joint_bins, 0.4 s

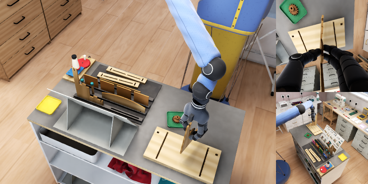R joints 105 3 -122 64 -64 23 79, 963 69 1054, 8 4 -100, 25 97 6, 0, tips 0 -13 176, 15 10 178, -15 10 178. Torso joints 804. Base. Camera 1704 129 2095, -61 -27 -74, -44 90 3

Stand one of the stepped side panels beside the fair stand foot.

115 95 112 80 138 154 74 0 128 128 128 128 128 128 128 128 128 129 128 128 128
